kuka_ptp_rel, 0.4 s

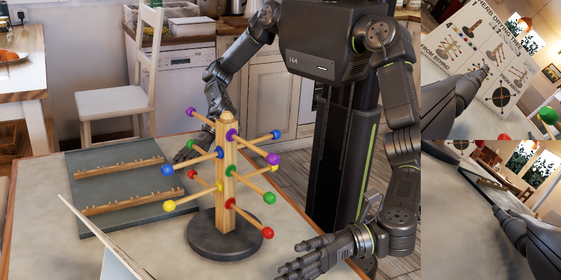R joints 23 40 -60 113 -2 -56 67, 472 -92 -23, 21 15 -97, 96 14 23, 24, tips 47 87 62, 22 120 81, 3 128 86, -16 123 80, -34 103 71. L joints 27 37 4 52 113 -51 5, 630 420 122, 45 -89 -7, -88 -45 12, 25, tips 47 -87 62, 23 -121 81, 3 -129 86, -15 -122 82, -33 -103 71. Torso joints 699. Base. Camera 1090 822 611, -53 -73 -44, -81 59 0

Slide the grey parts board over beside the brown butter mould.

R: PTP_REL {A1 1.20, A2 -0.97, A3 0.07, A4 -2.03, A5 1.06, A6 0.73, A7 -0.77}
R: GRIP(24.2)
R: SET_middle({middle_x -0.4, middle_y 1.6, middle_z -1.1})
R: SET_ring({ring_x 1.1, ring_y -1.6, ring_z 2.4})
L: PTP_REL {A1 0.11, A2 -0.03, A3 -0.03, A4 -0.18, A5 -0.01, A6 -0.04, A7 -0.07}
L: GRIP(25.0)
